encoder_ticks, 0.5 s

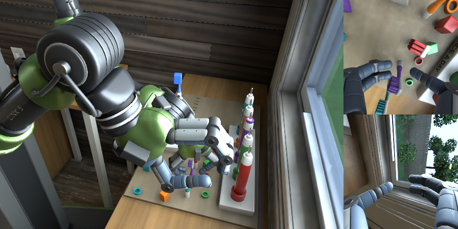R joints 10 -11 141 -1 -105 -3, 501 -300 341, 89 -15 -43, 43 -3 90, 29, tips 0 -24 129, 12 23 131, -12 23 131. L joints -39 8 78 -32 -61 -124, 485 -38 36, -1 1 -100, 99 13 0, 33, tips 0 26 130, 12 -24 130, -12 -25 131. Torso joints 763. Base. Camera 446 -545 623, -4 80 -60, 100 5 1
2166,1926,3648,2033,854,2016,29,0,-24,129,12,23,131,-12,23,131,1606,2140,2938,1681,1355,635,33,0,26,130,12,-24,130,-12,-25,131,763,0,0,2048

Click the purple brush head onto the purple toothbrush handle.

2166,1926,3648,2033,854,2016,30,0,-24,130,12,23,131,-12,23,131,1605,2147,2886,1665,1394,665,33,0,26,129,12,-24,130,-12,-25,131,763,0,0,2048
